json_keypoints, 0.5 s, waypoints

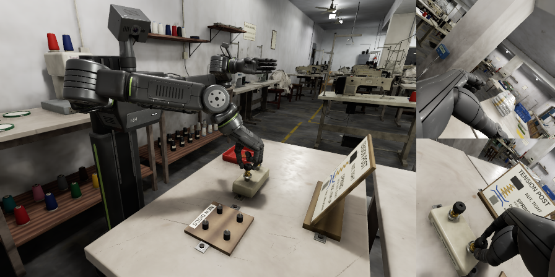R 660 -135 78, 0 0 -100, 93 36 0, 10, tips 13 22 104, 13 52 106, 5 37 63, -8 34 56, -17 33 50. L 573 190 338, 85 -52 0, -52 -85 -2, 81, tips 13 10 103, 18 -89 104, 3 -90 105, -11 -90 102, -24 -88 86. Base. Camera 841 -642 348, -49 80 -34, 85 52 0
{"right": {"points": [660.4, -135.4, 198.1, 646.4, -140.2, 78.1, 674.2, -129.5, 78.1], "thumb": [12.6, 22.1, 104.0], "index": [12.8, 52.0, 106.0], "middle": [5.3, 36.7, 62.5], "ring": [-8.2, 33.8, 55.8], "little": [-17.5, 33.3, 50.2]}, "left": {"points": [470.3, 253.2, 337.8, 546.3, 147.6, 337.5, 598.9, 233.4, 339.1], "thumb": [12.7, 10.3, 103.3], "index": [17.7, -89.0, 104.3], "middle": [3.4, -89.5, 105.3], "ring": [-10.5, -90.1, 102.1], "little": [-23.6, -87.9, 85.7]}, "base": [0.0, 0.0, 0.000]}

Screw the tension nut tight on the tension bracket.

{"right": {"points": [659.0, -135.8, 197.9, 649.6, -133.5, 77.9, 669.2, -137.2, 78.0], "thumb": [16.8, 55.6, 89.9], "index": [18.9, 22.8, 89.4], "middle": [5.3, 36.9, 57.1], "ring": [-8.2, 33.8, 52.5], "little": [-17.6, 33.3, 46.8]}, "left": {"points": [470.0, 253.6, 337.8, 546.0, 148.0, 337.5, 598.6, 233.8, 339.2]}, "base": [-0.1, 0.0, 0.000]}
